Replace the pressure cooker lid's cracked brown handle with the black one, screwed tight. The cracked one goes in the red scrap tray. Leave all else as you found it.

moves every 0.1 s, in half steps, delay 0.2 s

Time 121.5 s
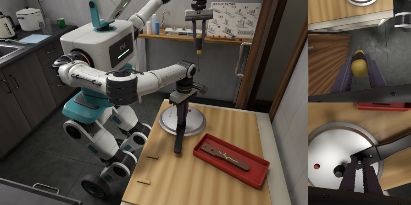C536 R529658427500600500438500422015e477578374 L557600511508599488404511526029e513549582

R500500500500390500500e500500500
R500500500500390500500
R500500500500390500500
R500500500500390500500
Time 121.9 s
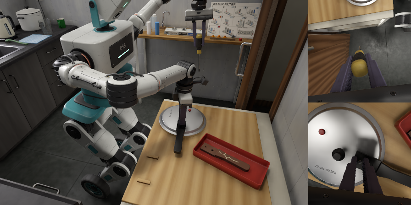C536 R529658427500600500526500403015e477579374 L557600511508599488404511526029e513549582

R500500500500390500500
R500500500500390500500
R500500500500390500500
R500500500500390500500
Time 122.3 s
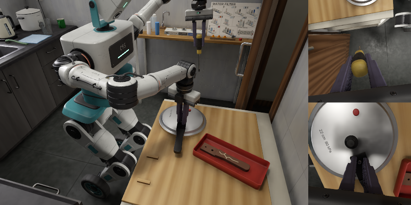C536 R529658427500600500589500454015e477581373 L557600511508599488404511526029e513549582

R500500500500390500500e500502500
R500500500500390500500
R500500500500390500500
R500500500500388500500
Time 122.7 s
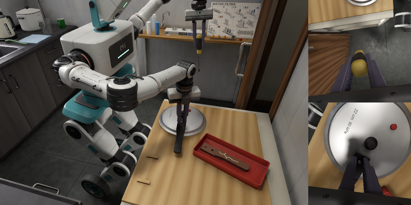C536 R529658427500600500594500534015e477582373 L557600511508599488404511526029e513549582

R500500500500388500500
R498500501500390500500e500498500
R498500501498390501500
R500500500498390501500
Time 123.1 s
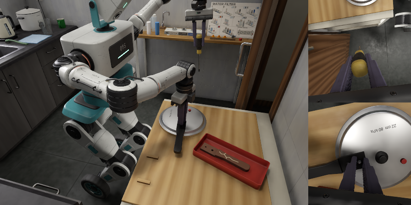C536 R529658427500600500538500592015e477583373 L557600511508599488404511526029e513549582

R500500500501390502500
R500500500500398500500
R500500500500436500500
hold
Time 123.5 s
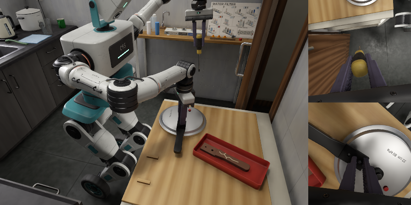C536 R529658427500600500458500591015e477584373 L557600511508599488404511526029e513549582

R500500500500496500500
R500500500500500500492
hold
hold
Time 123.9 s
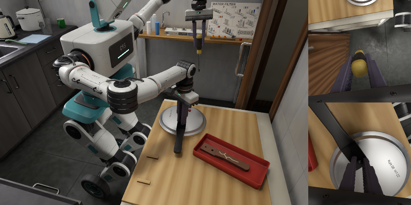C536 R528658427500600500442500581015e477584373 L557600511508599488404511526029e513549582

hold
hold
hold
R500500500500508500500
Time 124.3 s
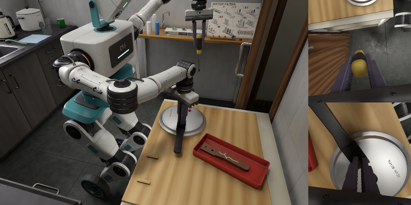C536 R529658427500600500442500582008e477584373 L557600511508599488404511526029e513549582

R500500500500546500497
R500500500500586500500e501490502
R500500500500606500500
R500500500500610500500
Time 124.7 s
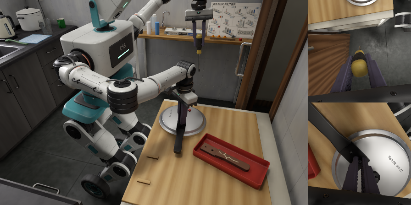C536 R529658427500600500472500596008e477583373 L557600511508599488404511526029e513549582

R500500500500610500500
R500500500500610500500
R500500500500610500500
R500500500500610500500
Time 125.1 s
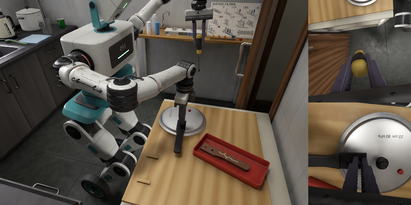C536 R529658427500600500551500586008e477582373 L557600511508599488404511526029e513550582

R500500500500610500500
R500500500500610500500
R500500500500610500500e500492500
R500500500500612500500
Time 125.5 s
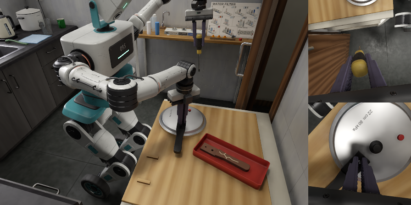C536 R529658427500600500598500520008e477582373 L557600511508599488404511526029e513550582

R500500500500610500500
R500500500500610500500
R500500500500610500500
R500500500500610500500e501486504
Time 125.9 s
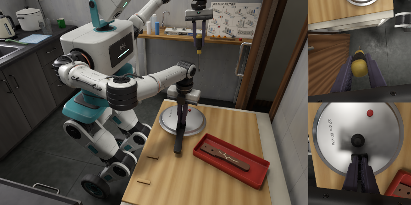C536 R529658427500600501581500441008e477581373 L557600511508599488404511526029e513549582

R500500500500610500500
R500500500500610500500
R500500500500610500500
R500500500498610501500
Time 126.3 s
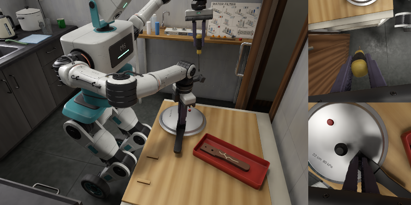C536 R529658427500600501512501401008e477579373 L557600511508599488404511526029e513549582

R500500500498610501500
R500500500500610500500
R500500500500610500500
R500500500500610500500
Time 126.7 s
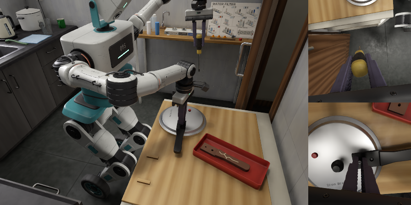C536 R529658427500600500435500424008e477578374 L557600511508599488404511526029e513549582

R500500500500610500500e501486504
R500500500500610500500
R500500500500610500500
R500500500500604500500
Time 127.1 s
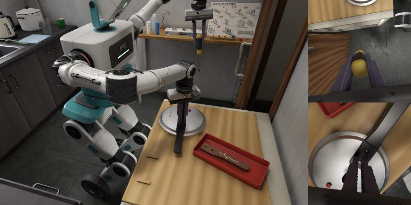C536 R529658427500600500400500497008e477576374 L557600511508599488404511526029e513549582

R500500500500566500500
hold
hold
hold
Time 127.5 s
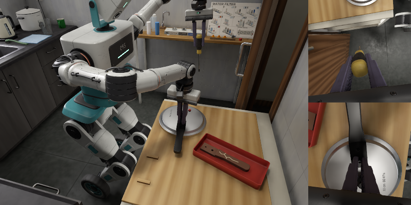C536 R529658427500600500411500545008e477575374 L557600511508599488404511526029e513549582

R500500500498500501507
hold
R500500500500500500500
hold
hold
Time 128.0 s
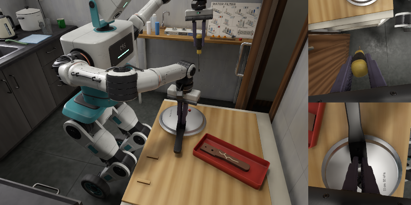C536 R529658427500600499411500545015e477575375 L557600511508599488404511526029e513549582

hold
R500500500500474500500
R500500500500430500500
R500500500500402500500
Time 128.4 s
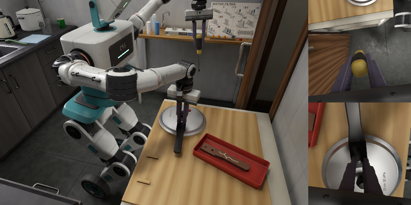C536 R529658427500600500408500538015e477575375 L557600511508599488404511526029e513549582

R500500500500392500500
R500500500500390500500
R500500500500390500500
R500500500500390500500e500500500
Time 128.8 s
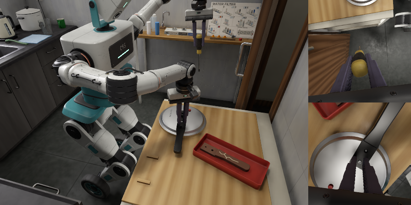C536 R529658427500600500407500462015e477577374 L557600511508599488404511526029e513549582

R500500500500390500500
R500498500500390500500
R500500500500390500500
R500500500500390500500
